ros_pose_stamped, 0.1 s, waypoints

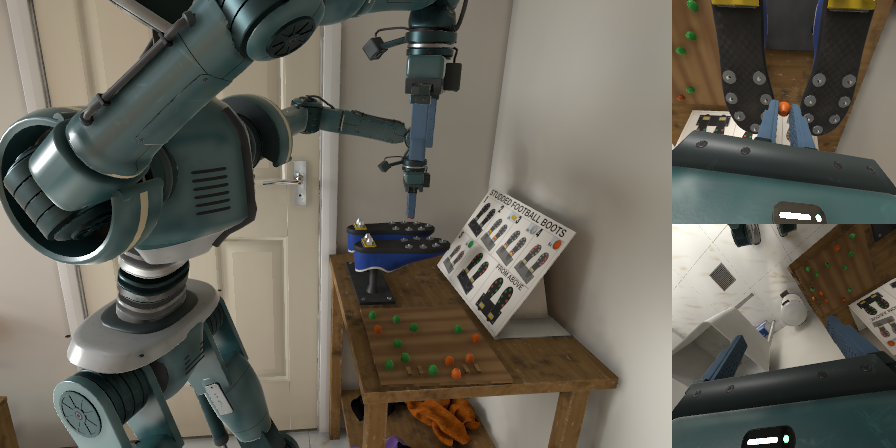R 413 52 487, 0 0 -100, 0 100 0, 110. L 345 601 217, 1 -1 -100, -20 98 -1, 16. Base. Camera 475 -613 583, -26 91 -32, 96 28 2
right_pose: {position: {x: 0.4132, y: 0.0522, z: 0.4873}, orientation: {x: 0.000, y: 1.000, z: 0.000, w: 0.000}}
right_gripper: {position: 0.1100}
left_pose: {position: {x: 0.3453, y: 0.6011, z: 0.2174}, orientation: {x: -0.099, y: 0.995, z: -0.005, w: 0.003}}
left_gripper: {position: 0.0164}
base: {forward: 0.0000, left: 0.0000, turn_left: 0.000}

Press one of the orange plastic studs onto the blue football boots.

right_pose: {position: {x: 0.4131, y: 0.0523, z: 0.4874}, orientation: {x: 0.000, y: 1.000, z: 0.000, w: 0.000}}
left_pose: {position: {x: 0.3480, y: 0.6318, z: 0.2156}, orientation: {x: -0.130, y: 0.992, z: 0.000, w: 0.006}}
left_gripper: {position: 0.0002}
base: {forward: 0.0001, left: -0.0001, turn_left: 0.000}
